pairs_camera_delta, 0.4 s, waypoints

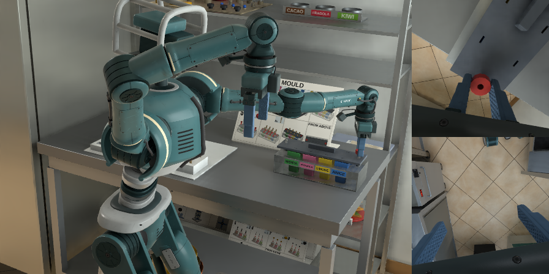R 111 -32 1290, -2 93 37, 33 -34 88, 110. L 552 51 2093, -2 93 36, 14 -36 92, 28. Base. Camera 930, 2 -93 -36

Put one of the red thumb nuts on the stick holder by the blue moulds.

R: position x=+0 y=+0 z=+0 | L: position x=-1 y=+6 z=+3 rotation rx=+0.0 ry=-0.1 rz=+0.1 grip=-10 | base forward=+0 left=+0 turn_left=+0.0
